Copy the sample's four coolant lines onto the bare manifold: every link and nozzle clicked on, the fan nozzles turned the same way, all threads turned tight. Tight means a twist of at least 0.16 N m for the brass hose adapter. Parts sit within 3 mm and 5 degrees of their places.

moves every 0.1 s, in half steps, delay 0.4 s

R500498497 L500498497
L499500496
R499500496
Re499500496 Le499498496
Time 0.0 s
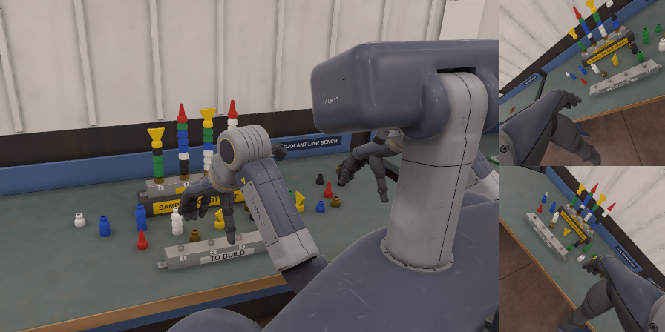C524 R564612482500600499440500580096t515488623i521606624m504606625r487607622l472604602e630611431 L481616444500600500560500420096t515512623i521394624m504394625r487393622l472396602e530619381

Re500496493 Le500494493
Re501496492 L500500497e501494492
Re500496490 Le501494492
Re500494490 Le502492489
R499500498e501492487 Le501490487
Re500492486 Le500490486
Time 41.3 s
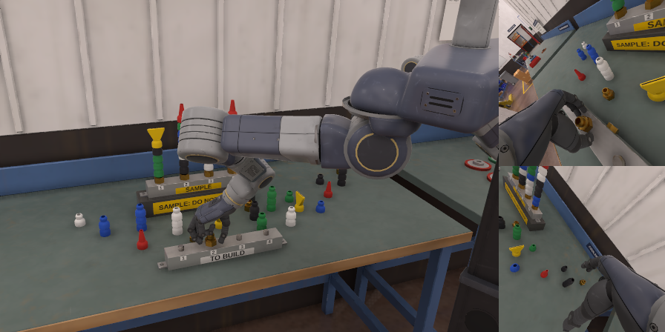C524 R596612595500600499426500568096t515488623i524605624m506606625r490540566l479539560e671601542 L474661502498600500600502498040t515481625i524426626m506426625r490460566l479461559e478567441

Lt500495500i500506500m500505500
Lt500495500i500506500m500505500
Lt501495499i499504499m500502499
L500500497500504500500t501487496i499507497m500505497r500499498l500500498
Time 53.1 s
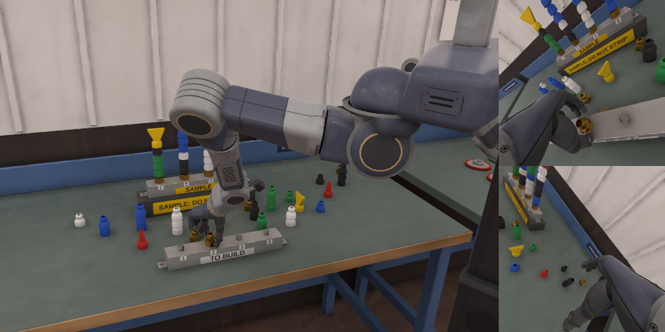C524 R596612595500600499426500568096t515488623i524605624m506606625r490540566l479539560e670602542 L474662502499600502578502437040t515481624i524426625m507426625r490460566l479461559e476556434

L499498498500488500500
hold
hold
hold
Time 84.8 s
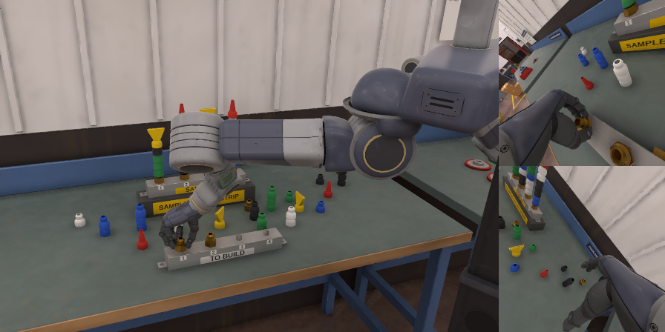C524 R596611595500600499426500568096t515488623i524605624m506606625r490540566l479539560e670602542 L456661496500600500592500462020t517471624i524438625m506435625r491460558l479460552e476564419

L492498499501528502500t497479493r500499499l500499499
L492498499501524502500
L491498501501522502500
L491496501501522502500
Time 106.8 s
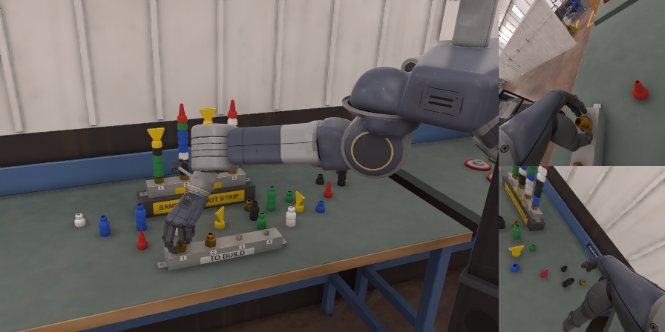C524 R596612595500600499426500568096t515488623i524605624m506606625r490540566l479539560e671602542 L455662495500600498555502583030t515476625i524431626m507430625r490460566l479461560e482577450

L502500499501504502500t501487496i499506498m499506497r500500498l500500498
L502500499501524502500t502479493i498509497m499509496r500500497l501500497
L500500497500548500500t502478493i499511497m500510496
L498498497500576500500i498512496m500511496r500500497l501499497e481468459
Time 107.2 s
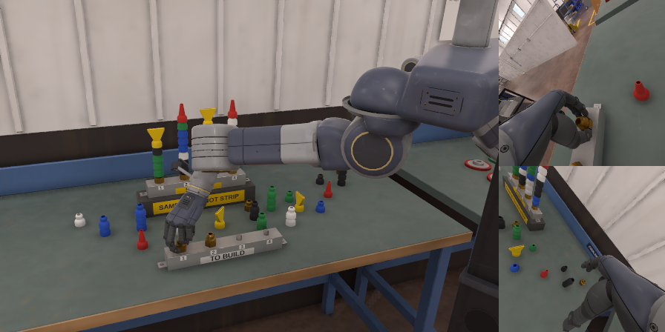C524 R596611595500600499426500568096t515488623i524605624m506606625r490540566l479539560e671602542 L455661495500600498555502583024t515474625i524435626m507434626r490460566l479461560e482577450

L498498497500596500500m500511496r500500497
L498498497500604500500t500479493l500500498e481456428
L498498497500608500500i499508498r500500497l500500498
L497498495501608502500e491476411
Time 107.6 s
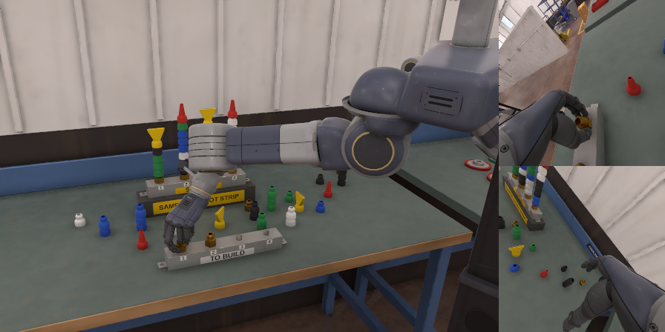C524 R596612595500600499426500568096t515488623i524605624m506606625r490540566l479539560e671602542 L456662495499600499575502566021t516471624i524436625m506434625r490460563l479461557e479573444

L497498495501608502500r500499497l500499498e498486406
L495498496501606502500
L493498497501600502500e503450466
L493498497501572502500t499479493r499499499l500499498
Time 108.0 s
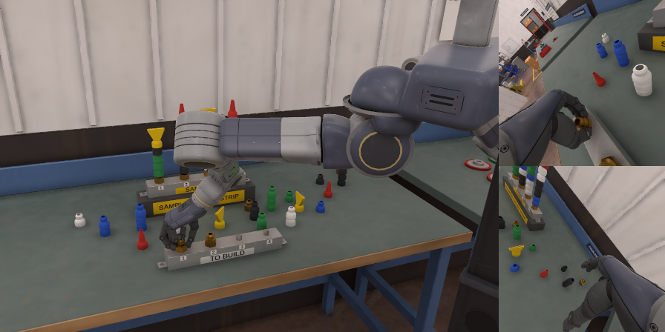C524 R596612595500600499426500568096t515488623i524605624m506606625r490540566l479539560e671602542 L456662496499600500600501492020t516471624i524437625m506435625r490460560l479460554e476565426

L494498499501542502500
L493498500501526502500
L493498500500522500500t498479493r500499499
L493498500500522500500
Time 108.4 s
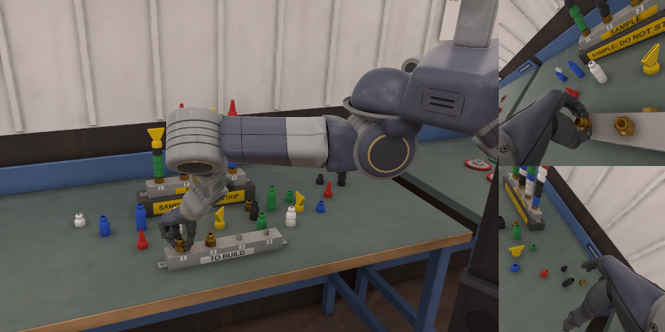C524 R596611594500600500426500568096t515488623i524605624m506606625r490540566l479539560e670602542 L456662495500600501566501425020t517471624i524437625m506435625r490459558l479459552e476557417

L493498500501522502500
L493498500501522502500
L492498503501524502500t497479493r500499499
L492496503501524502500e499504506
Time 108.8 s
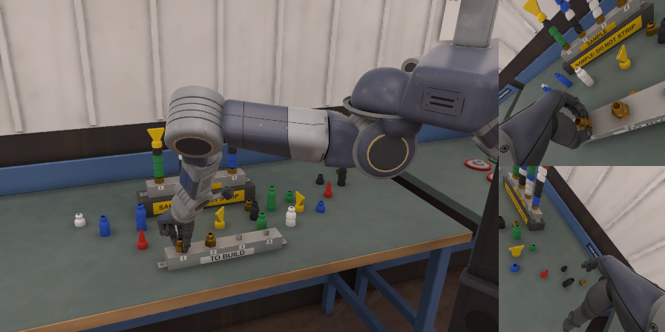C524 R596611595500600499426500568096t515488623i524605624m506606625r490540566l479539560e670602542 L456662495500600501549501413020t517471624i524438625m506435625r490458556l478459551e476552421

L492496503501548502500e496522488
L493498505501584502500e495548479
L494498502501602502500e493574490
Re497500502 L494498502500606500500t496477493i499506498m500508497e497590510
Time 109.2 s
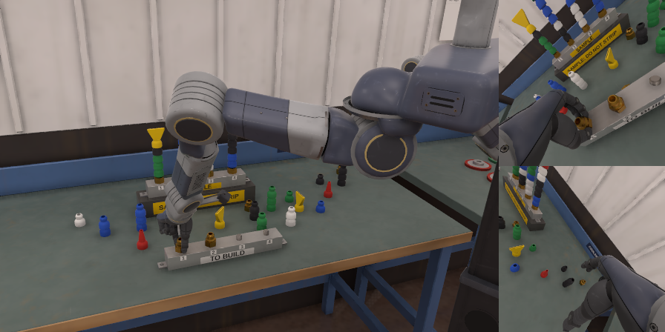C524 R596611595500600499426500568096t515488623i524605624m506606625r490540566l479539560e670602542 L456662495500600502532502405020t517472624i524438625m506436625r490457556l478458551e476550424

L494498502498590501500e500584532
L494500502501568502500
L495498503501540502500
L496498505500514500500
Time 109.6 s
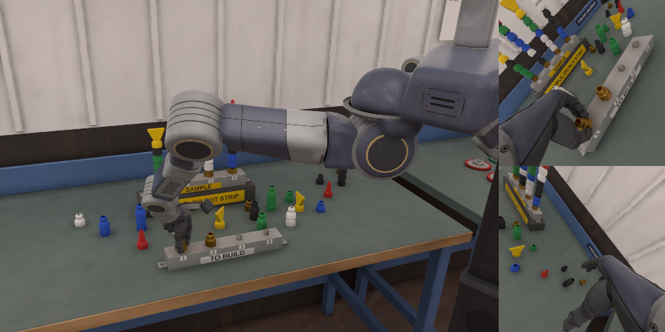C524 R596611594500600500426500568096t515488623i524605624m506606625r490540566l479539560e670602542 L457662495501600502469502405020t516472624i524438625m506436625r490457556l478458551e475563422

hold
L496498505503500500500
hold
hold
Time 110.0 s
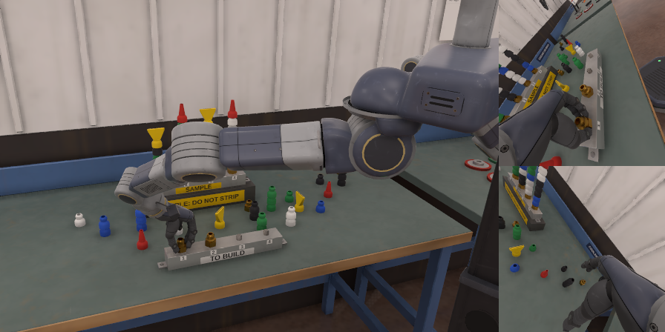C524 R596611595500600499426500568096t515488623i524605624m506606625r490540566l479539560e670602542 L456662494502600501432502427020t516471624i524437625m506435625r490457556l478458551e476570428

Lt496481493
L496500505501496502500t498491498i499503499m500504499
Lt500501500i500499500m500499500
L496498505501494502500t500502500i500498500m500498500
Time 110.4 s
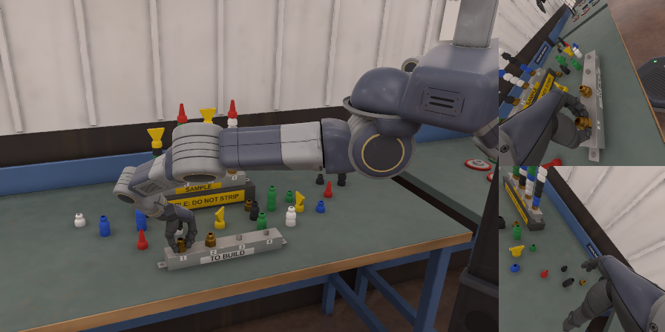C524 R596611594500600500426500568096t515488623i524605624m506606625r490540566l479539560e670602542 L456662494502600501431502428020t516471624i524437625m506435625r490457556l478458551e476571428

L496500505500490500500t500503500i500497500m500497500
L495500503500482500500t499503500i500496500m500496500
L497498502501460502500t499508500i499490500m500492500r500501502l500501501
L500498500501436502500i499490500m500494500r500502506l500502505
L502496499503416500500t499505500i499494500r500501505l500501504
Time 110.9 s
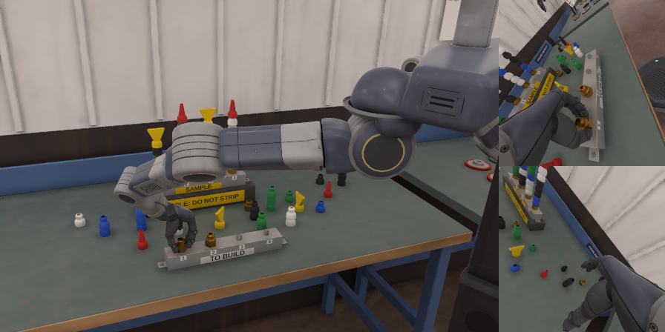C524 R596611595500600499426500568096t515488623i524605624m506606625r490540566l479539560e670602542 L456662495502600501433502426025t516474625i525435625m506433626r490457556l478458551e476570428

L502496499503402500500t500501500i500499500r500501503l501502504
L500498500502396499500r500502504l501501504
L501498502502400499500l501501504
L500498503501428502500l500499503
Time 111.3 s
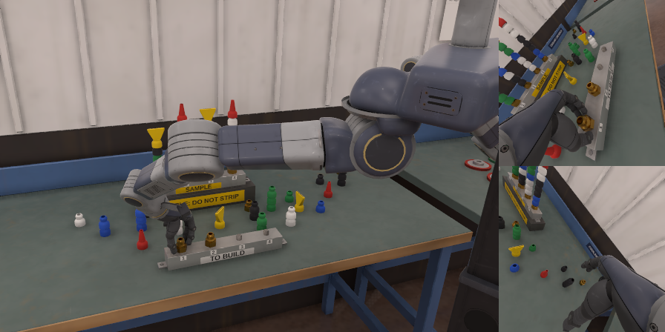C524 R596612595500600499426500568096t515488623i524605624m506606625r490540566l479539560e670602542 L456662496501600501464501407040t515481625i524425626m506426626r490459559l478460553e476564417

L497496502501456502500r500500502l500500502e503478535
L499498498501470502500l500500501
L500500493500470500500r500499501e500504503
L501500494500472500500r500499501
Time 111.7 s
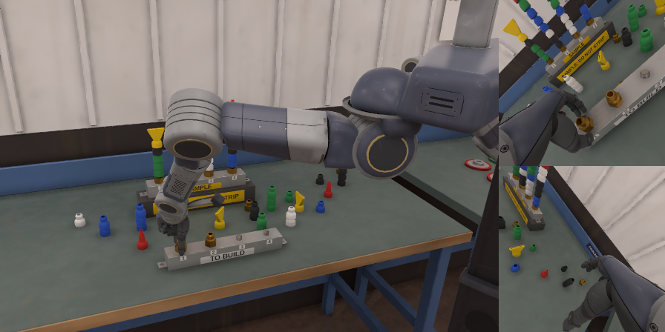C524 R596611594500600500426500568096t515488623i524605624m506606625r490540566l479539560e670602542 L456662495500600502537502407041t515481625i524425626m506425626r490461564l479461558e476549424

L502500499500472500500e499506506
L501500502500472500500e497516500
L501500502500458500500e496530491
L502498499500430500500e495556489
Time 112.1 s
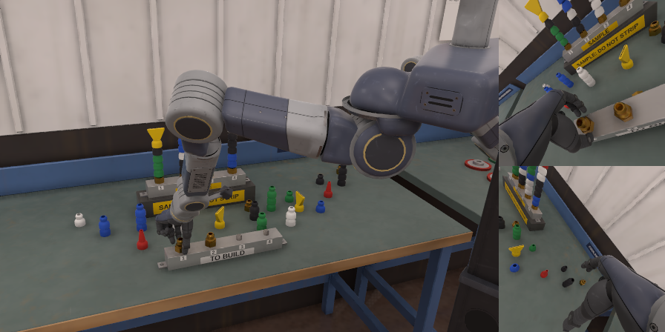C524 R596611595500600499426500568096t515488623i524605624m506606625r490540566l479539560e670602542 L455662495499600502558502419040t515481625i524425626m506425626r490460565l479461559e476549425

Re497500502 L502498496500414500500e497584492
L502500496500416500500e500588507
L499500496500434500500
L500500497500468500500
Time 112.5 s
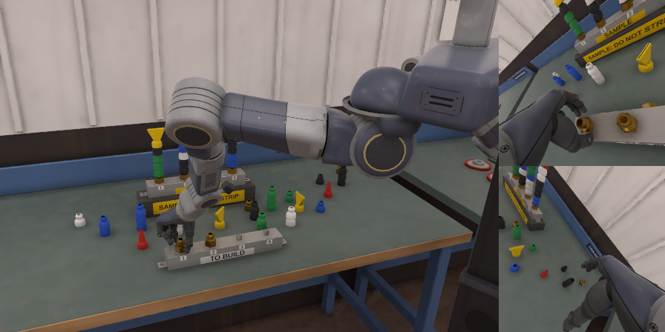C524 R596612595500600499426500568096t515488623i524605624m506606625r490540566l479539560e670602542 L455662496499600501580502440041t515481625i524425626m506425626r490460566l479461560e476557423

hold
hold
hold
L499498498500494500500t500494500i500506500m500506500
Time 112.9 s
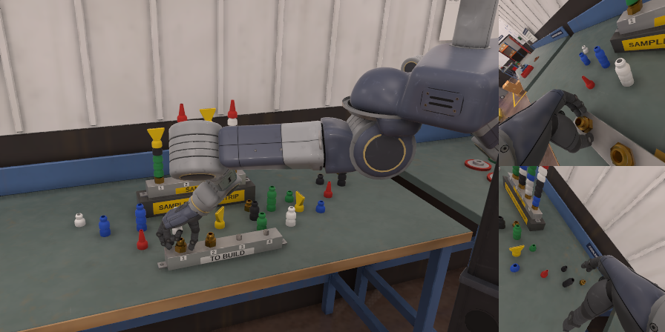C524 R596611595500600499426500568096t515488623i524605624m506606625r490540566l479539560e670602542 L455662495499600500599501490041t515481625i524425626m506425626r490460566l479461560e476569425

L499498498500488500500
L502500499500490500500i500506500m500506500
Lt500495500i500506500m500506500
Lt500500499i500506500m500506500
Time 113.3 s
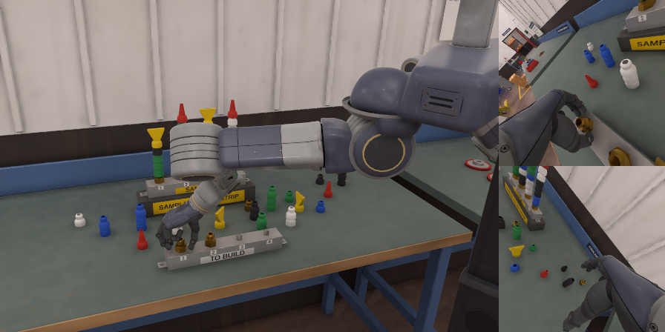C524 R596611595500600499426500568096t515488623i524605624m506606625r490540566l479539560e670602542 L455662495499600500600501491040t515481625i524426626m506426626r490460566l479461560e476570426

Lt500501500i500506500m500506500
Li500506500m500501500
Lt501489498i499504499m500504498r500500499l500500499
Lt502478494i498507497m500508496r500500497l501500498
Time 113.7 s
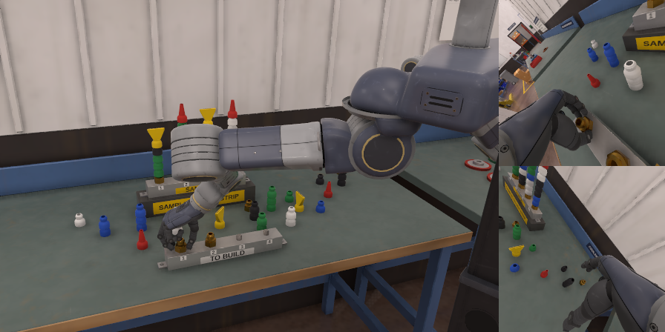C524 R596612595500600499426500568096t515488623i524605624m506606625r490540566l479539560e670602542 L455662495499600500600501497027t515475625i524434626m506434626r490460566l479461560e476570427

Lt502474492i498509496m499510495l501500497
Lt502477493r500500497
L500498497501504502500t502477493i499512496m499512495r500500497l501499497
L499498498501520502500t502477493r500500497
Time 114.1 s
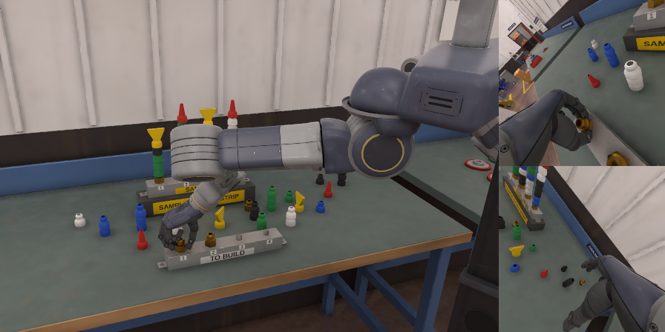C524 R596611595500600499426500568096t515488623i524605624m506606625r490540566l479539560e670602542 L455662495499600500600501497023t515475624i524437626m507436625r490460565l479461559e476570427

L499498498500540500500t502476492i498512496r500500497l500500498e498478472
L498498497500566500500r500500497l500500498
L498498497500588500500t501474491m500512495l500500498
L498498497498596501500r500499498l500499498
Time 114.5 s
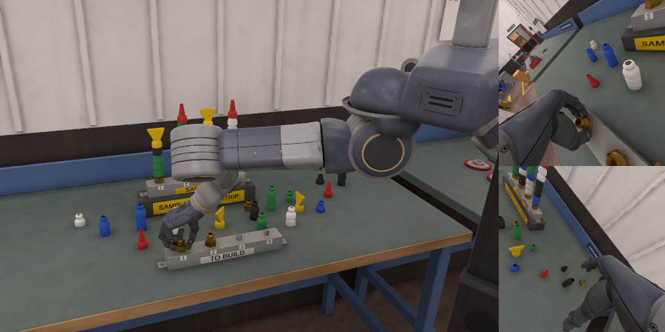C524 R596612595500600499426500568096t515488623i524605624m506606625r490540566l479539560e670602542 L456662495498600501599502490021t515473624i524438625m506436625r490460561l479460555e476570425

L498500497501594502500t499474492r499499498l500499498e502434499
Re503494500 L498498497501570502500t496475492
L499498498500540500500
L497498500500526500500t491477492i498512496m500510496r500499499l500499499
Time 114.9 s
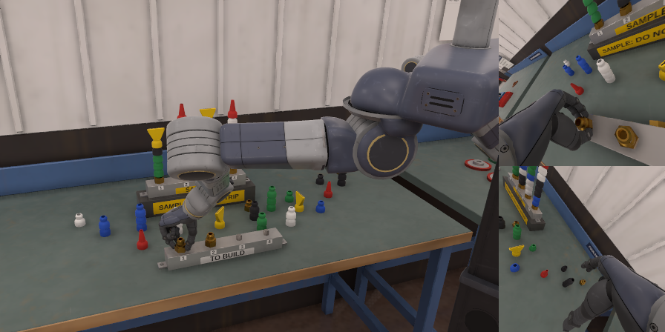C524 R596611595500600499426500568096t515488623i524605624m506606625r490540566l479539560e670602542 L456662495499600500576501436019t519473624i524438625m506438625r491460558l479460553e476562416

L497498500501524502500
L497498500501524502500t489477491r500498499
L497496500501524502500
L497496500501524502500t488477491i499511496e500498507
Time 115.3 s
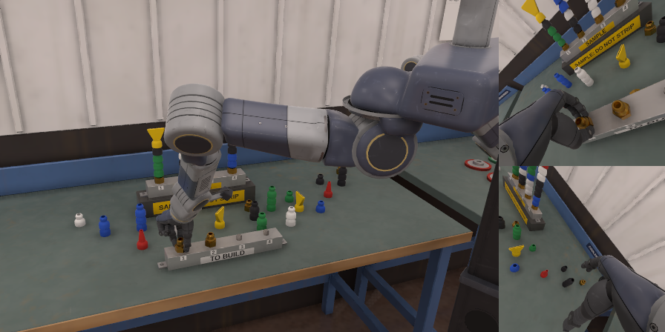C524 R596612595500600499426500568096t515488623i524605624m506606625r490540566l479539560e671601542 L456662495500600501547501412018t523471624i523438625m506438625r490459557l478459551e476552421

L496498498500524500500
L496498498500526500500t486476491i499510497e500504503
L496498498500536500500
L496498498500540500500e497518500
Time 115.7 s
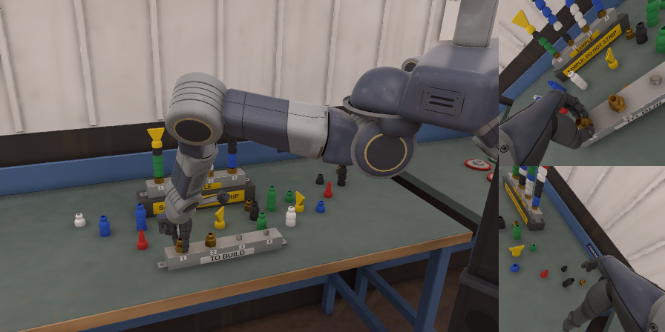C524 R596612595500600499426500568096t515488623i524605624m506606625r490540566l479539560e671601542 L456662495499600502531502405018t522471624i523439625m505438625r490457556l478458551e476550423

hold
L496498498500508500500
L496498498
hold
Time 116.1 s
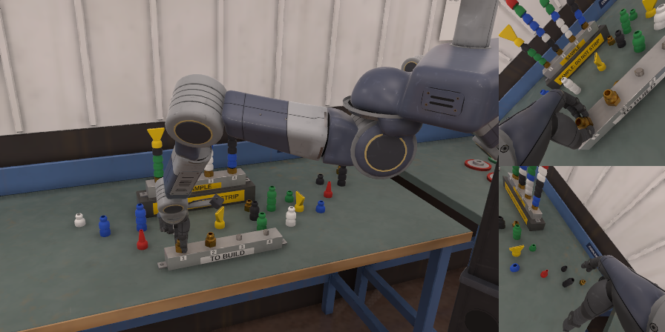C524 R596611595500600499426500568096t515488623i524605624m506606625r490540566l479539560e671601542 L456662495501600502508502400017t523471624i524439625m505438625r490457556l478458551e476552423

hold
R494486495500496500500t500505501i500491501m500494500 Lt492485496i499506498m501507497
R483478493500492500500t500512501i500485501m500488500 Lt497497499i500502499m500502499
R459490487503482500500i500486500m500488500 Lt500501500i500499500m500499500
R433508478503468500500t500513500i500489500m500488500 Lt499503500i500498500m500497500
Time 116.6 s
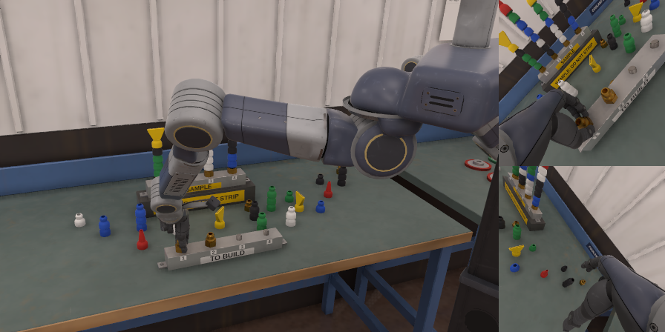C524 R596612595500600499426500568096t515488623i524605624m506606625r490540566l479539560e671601542 L456662495501600502506502400017t524470624i524439625m505438625r490457556l478458551e476552423

R413524471503458500500t500513500i500488500m500488500 L497492500t498504500i500497500m500496500
R399534468504452502500t500514500i500487500m500488500e454508535 L499486498501498502500t497505500i500494500m500494500r500500501l500500501
R397540468505450504500t500513500i500488500m501488500e448506534 L500472497500472500500t492508500i500490500m501491500r500500503l500501504e504472492
R397542468505450504500t500511500i500495500m501488500e441508534 L500460500500444500500t490507500i499492500r500501503l500501503
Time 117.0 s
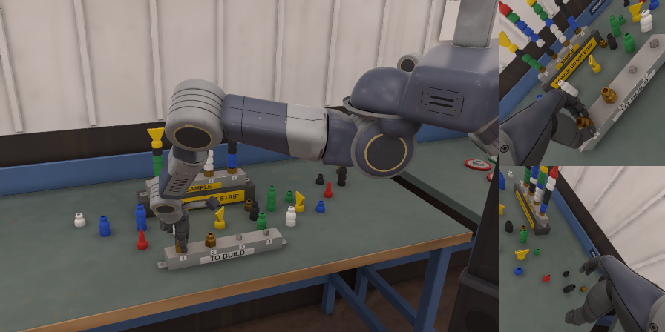C524 R587610592500600500417500556076t515500624i524589625m506593625r490540566l479539560e667600547 L456662495501600502505502400020t526472624i524437625m505437625r490457556l478458551e476552423

R398542467505450504500t500503500i500496500m500495500e434508534 L501462502503422500500t493503500r500502507l501502505
R398544467503450505500t500502500m500495500e428506533 L503470500503406500500r500501504l500501503e511458534
R398546469503450505500t500499500i500499500m500499500e421504531 L502482499500400500500r500500504l500500503e501498522
R396546471503452505500t501510498i499495499m500494498r500500499l500500499e415500528 L500494497499400498500t499499500r500500502l500500502e488550496
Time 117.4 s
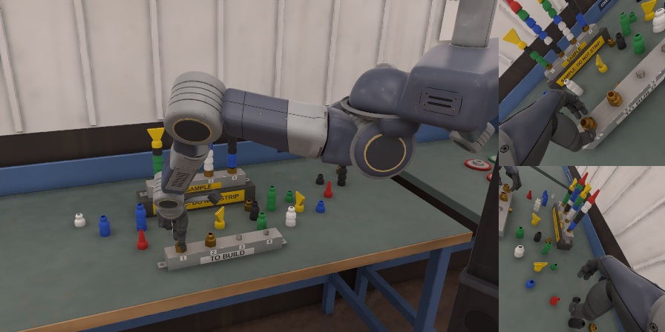C524 R564619586498600503402497521045t515516624i524575625m507578625r490540566l479539560e656602555 L455656495500600502526502404037t519480624i524428625m505428625r490458558l478459554e477546422

R397546468502452503500t500502500i500499500m500499500r500501500l500501500e410498525 L503502493499400498500r500500502e482594488
R398548467501450504500t500510499i500495499m500495499r500500499l500500499e402496520 L501502492499400498500r500500502l501500501e487594516
R397550468502450506500t499498501i500502501m500502501r500500501l500500501e396494512 L500500493499398498500r500500502l501500501
R400550470502452506500e387490503 L502500499500398500500r500501501
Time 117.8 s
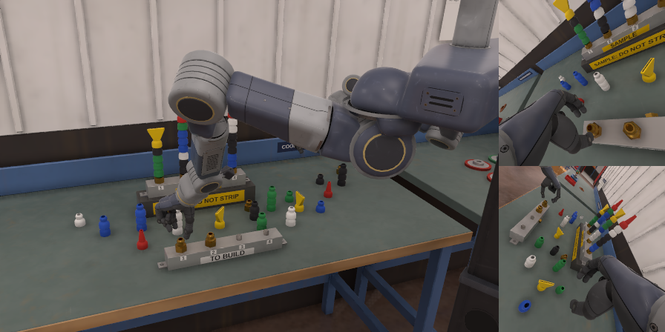C524 R541629580494600504402495483039t515519624i524573625m506574625r490540566l479539560e639602562 L455652496498600502584502446039t516480624i523426625m506427625r490459563l478460557e477545425

R406554474502454506500e381486494 L503500500498400501500r500501501
R411558475502458506500i500501500 L503500500499402498500l500501501
R431560478501466504500 L502500499500414500500
R451558483500476503500 L502498496500432500500
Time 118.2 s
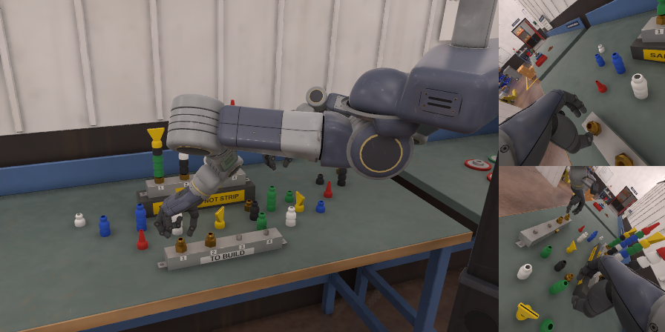C524 R517640573490600501415493448034t515523624i523572626m506572625r490540566l478539560e615600565 L455652495499600501598501521038t515480624i523426625m506427625r490459566l479460559e476560433

R477546492501488502500 L500484493500464500500e506502523
R498530497 L494472487500498500500
R506516498501500502500 L479466471500526500500
R503508498 L465466451500544500500
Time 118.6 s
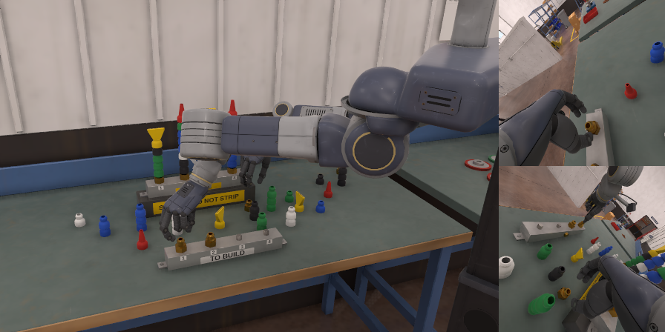C524 R501654568488599498432490427037t515521624i523573626m506573625r490540567l478539560e592598560 L455652495499600499565501576038t515480624i523426625m506427625r490460566l479461560e479569445

R500504497 L451468434500558500500
R500500497 L443472423500568500500e495446386
L442474418500574500500e508444377
L444474420500574500500e522452372
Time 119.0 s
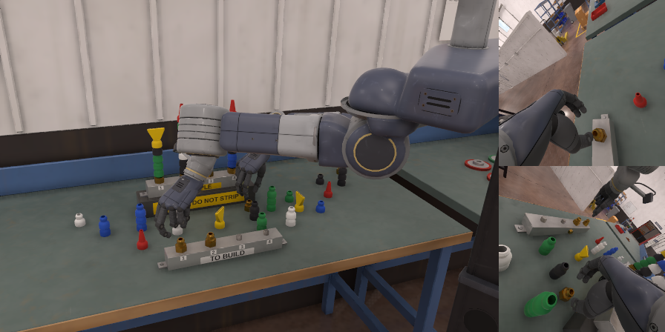C524 R500659568487599498433490426037t515521624i523573626m506574625r490540567l478539560e590599559 L451646489499600499575501566038t515480624i523426625m506427625r490460566l479461560e476562436

L444478420500574500500e532466379
L446482423499572498500e538472397
L452488431499564498500e535480424
L459494446500552500500e526490450
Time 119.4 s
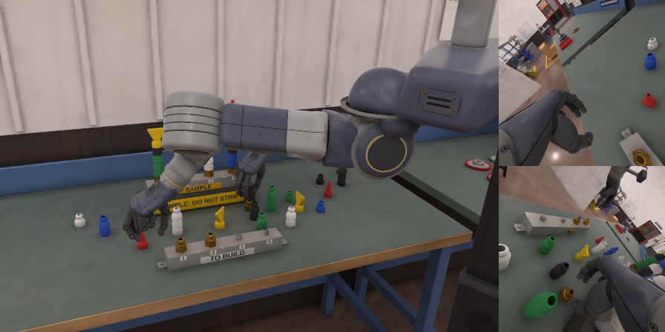C524 R500659568488599499433491426037t515521624i523573626m506574625r490540567l478539560e590599558 L437640472500600500598500518038t515480624i523426625m506427625r490460566l479461560e478551408

L473504468501532502500e513502474
L487512485501516502500e503508490
L498512494501508502500
L502508499
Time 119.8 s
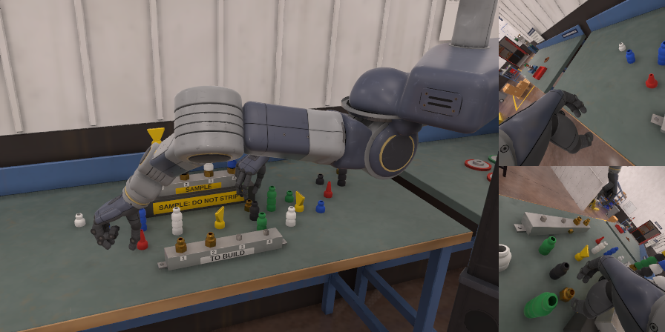C524 R500659568488599499433491426037t515521624i523573626m506574625r490540567l478539560e589599558 L426638457501600500595499470038t515480624i523426625m506427625r490460566l479461560e485546390

L503504498500502500500
hold
hold
hold
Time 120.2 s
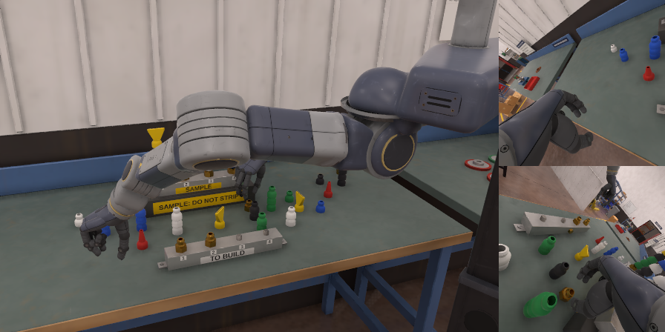C524 R500659568488599499433491426037t515521624i523573626m506574625r490540567l478539560e589599558 L424641455500600500593500462038t515480624i523426625m506427625r490460566l479461560e486547388

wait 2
R506498498 L507498503
hold
L506496501
R504498499
hold
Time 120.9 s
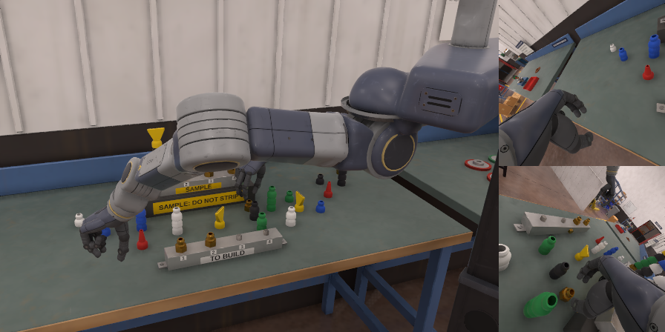C524 R500659568488599499433491426037t515521624i523573626m506574625r490540567l478539560e590599558 L424641455500600500592500462038t515480624i523426625m506427625r490460566l479461560e486547388

Rt500503500i500497500m500498500
R503510500t500505500i500494500m500495500
R500524500t500505500
R500532500t500505500i500494500m500495500
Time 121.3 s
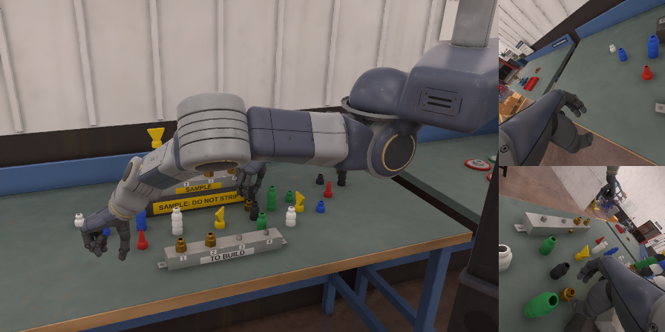C524 R500659568488599499433491426037t515521624i523573626m506574625r490540567l478539560e590599558 L424641455500600500592500462038t515480624i523426625m506427625r490460566l479461560e486547388

R500534500t500504500i500494500m500495500
R502526499t500504500i500494500m500495500
R504516499t500504500i500494500m500495500
R504506499t500504500i500494500m500495500
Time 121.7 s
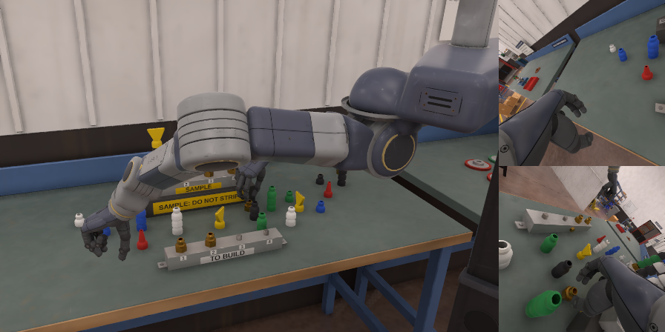C524 R500664568488599499433491426026t515526624i523567626m506569625r490540567l478539560e588600557 L424641455500600500592500462038t515480624i523426625m506427625r490460566l479461560e486547388

Rt500499500i500494500m500495500
Ri500499499m500495500
Rm500495500
Rm500495500
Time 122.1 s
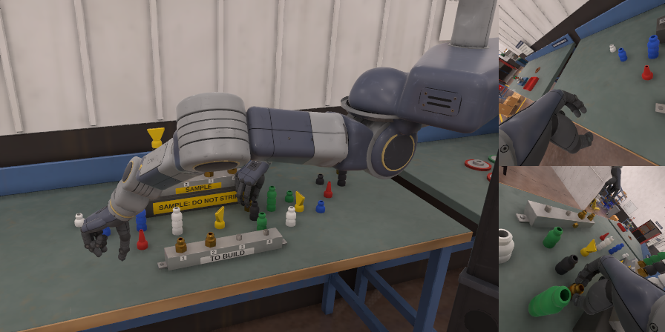C524 R500668568488599499433491426017t515529625i524561626m506562625r490540567l478539560e586600555 L424641455500600500592500462038t515480624i523426625m506427625r490460566l479461560e486547388

Rt501507499i499494499m500498499r500500499l500500499
Rt501514496i499491498m499495497r500500497l501500497
Rt502520494i498489497m499493495
R504500499t502515495i499491497m499493496r500500497
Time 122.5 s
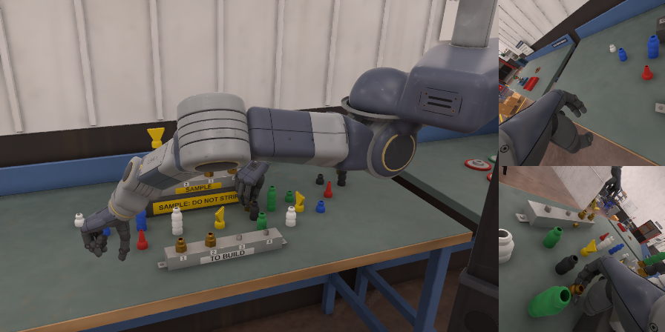C524 R499668568488599499433491426016t515528625i524560625m506558626r490540567l478539560e585600555 L424641455500600500592500462038t515480624i523426625m506427625r490460566l479461560e486547388

Rt502515496r500500497l501500497
Rt502515496r500500497
R503498498t502516496i498491497r500500497
R503482498t503517495i497490497m500492496r500500497l500500498
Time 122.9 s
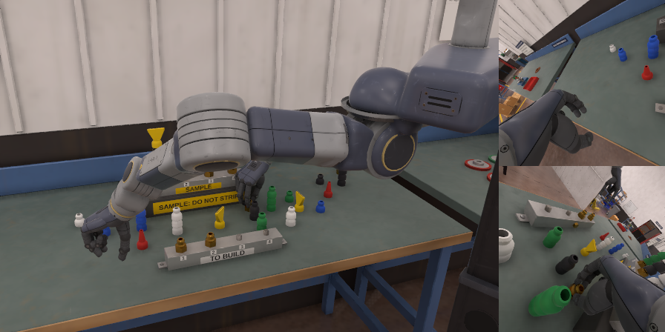C524 R500668568488599499433491426013t514530624i524558626m506558625r490540564l479539557e586600555 L424641455500600500592500462038t515480624i523426625m506427625r490460566l479461560e486547388

R504460499l500500498
R504432499t503518494r500501497l500500498e518482526
R504410495498498501500t503519494i498489496m500491496l500501498
R499400471498492501500i498488495
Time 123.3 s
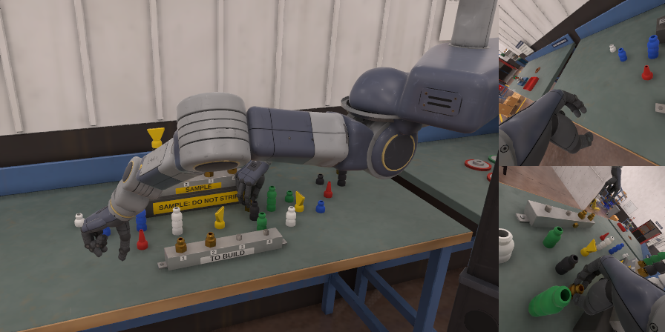C524 R500667568488599499433491426013t514530624i524558626m506558625r490540560l479539555e586600555 L424641455500600500592500462038t515480624i523426625m506427625r490460566l479461560e486547388

R496404442500484500500r499501499
R494432411500476500500m500491495r499501499l500501499e491484504
R491466386500470500500e480494492
R490492375500466500500e466504480
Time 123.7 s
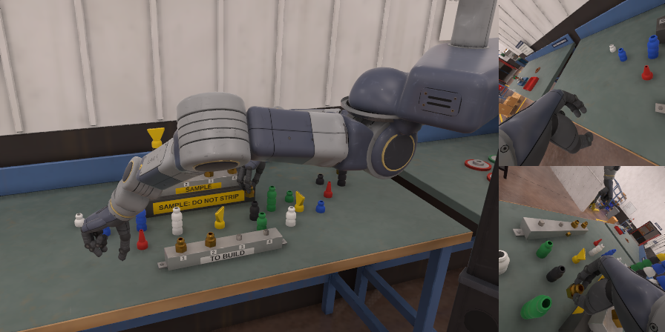C524 R499649566487599498435490424012t514530624i524558626m506558625r491541558l479540552e591596561 L425641455500600500592500462038t515480624i523426625m506427625r490460566l479461560e486547388

R490506375500466500500t503520494r500501499l500501499e458508471
R488514376498466501500e453508465 L503498500
R490520378498466501500e451506461
R493530393500472500500
